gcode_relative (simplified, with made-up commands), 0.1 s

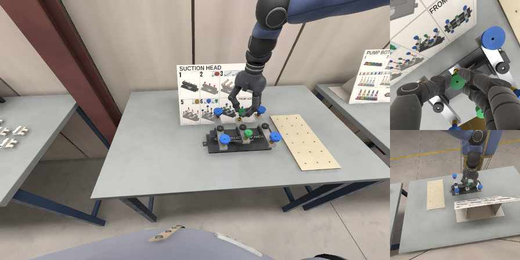R 635 -117 163, 0 -1 -100, -44 -90 1, 9, tips 0 -15 175, 15 14 177, -15 17 178. Base. Camera 133 8 578, 65 11 -76, 16 -99 0

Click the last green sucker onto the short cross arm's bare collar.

G91 G1 X-0.5 Y-0.1 Z-1.3 A0.0 B0.0 C0.0 S0.0
